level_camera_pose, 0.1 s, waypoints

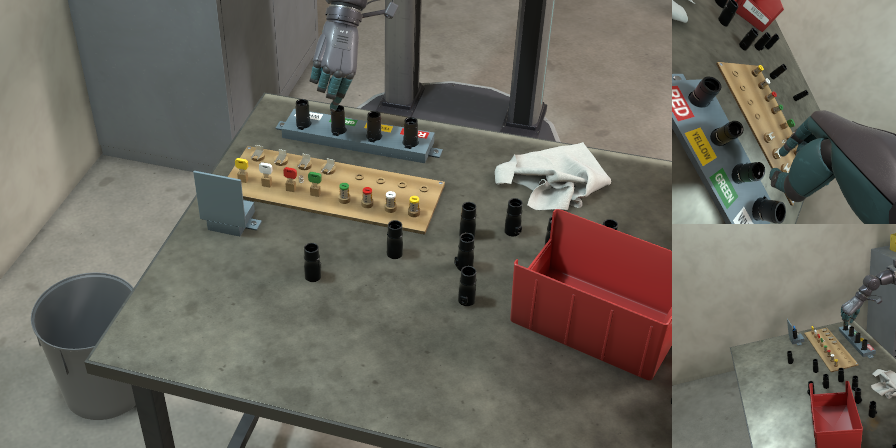R -33 1095 1599, -26 96 0, 0 0 -100, 6, tips 15 30 121, 16 65 122, 6 36 87, -9 31 78, -18 32 70. Base. Camera 1192, -2 66 75, 100 3 0
R492774650474596500500500400006t500500500i500500500m500500500r500500500l500500500 B500500500

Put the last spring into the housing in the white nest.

R487779637475597491534500406007i500501500r500500499l500500501 B501500500
